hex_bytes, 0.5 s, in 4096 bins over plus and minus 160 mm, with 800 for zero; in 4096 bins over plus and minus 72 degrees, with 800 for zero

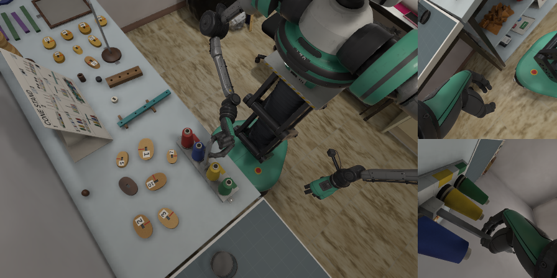R 61 766 292, -76 -1 -64, 64 -5 -76, 9, tips 15 32 125, 24 56 125, 7 57 125, -10 43 56, -22 41 51. L 538 982 227, 30 94 14, 86 -33 38, 30, tips 15 -24 124, 24 -69 125, 7 -69 126, -10 -40 66, -22 -39 59. Base. Camera 1698, 7 91 41, 100 -7 0

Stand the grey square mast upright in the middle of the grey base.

7B07F16F7807804805BE97FD76E80980C89B80880388F8088027FA8127FD7F7810800800800800800800ADC800800800800800800800800800800800800800800800800800800
